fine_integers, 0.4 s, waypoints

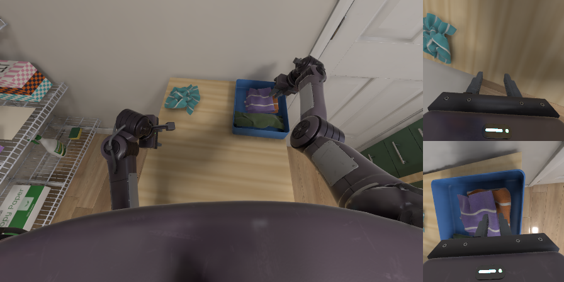R 706 -333 822, 26 29 -92, -8 -95 -31, 22. L 468 192 857, 34 -4 -94, -94 4 -34, 48. Base. Camera 122 -4 1434, 49 -2 -87, -4 -100 0
70641,-33328,82184,-28081,1662,-3477,2221,46771,19177,85668,-19988,20945,-3957,4768,0,0,0

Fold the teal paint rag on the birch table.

68010,-32132,91104,-30520,2284,-3552,2221,46795,19220,85692,-19994,20946,-3975,4768,-15,12,3
